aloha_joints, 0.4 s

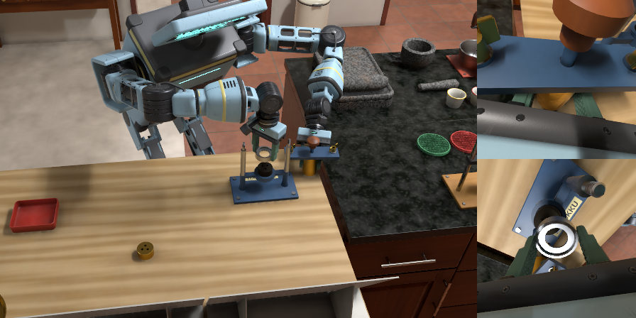R joints 143 7 -100 74 -69 89 -42, 551 -3 147, 0 -1 -100, -96 -29 1, 58. L joints 124 57 -110 112 -128 15 -145, 596 161 40, 60 -63 -49, -73 -68 -1, 47. Torso joints 327. Base. Camera 1491 -806 1240, -59 44 -67, 59 81 2
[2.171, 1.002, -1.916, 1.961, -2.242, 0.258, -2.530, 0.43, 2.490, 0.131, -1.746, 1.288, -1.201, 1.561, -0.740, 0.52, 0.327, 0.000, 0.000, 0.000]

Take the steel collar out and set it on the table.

[2.172, 1.008, -1.911, 1.968, -2.245, 0.260, -2.527, 0.34, 2.510, 0.173, -1.735, 1.581, -1.199, 1.486, -0.503, 0.43, 0.328, 0.000, 0.000, 0.000]
